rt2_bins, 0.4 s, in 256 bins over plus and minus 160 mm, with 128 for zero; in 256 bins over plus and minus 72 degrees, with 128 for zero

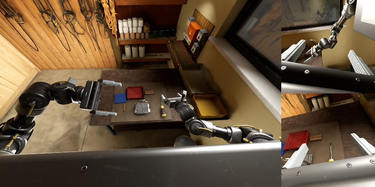R 505 -238 219, 86 8 -50, 8 -100 -1, 110. L 332 87 482, -13 -99 -7, -94 15 -31, 110. Base. Head -2 55. Camera 122 -3 818, 57 -2 -82, -4 -100 0

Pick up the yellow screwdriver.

0 110 132 97 129 117 126 0 145 118 98 132 133 143 0 128 128 128 128 128
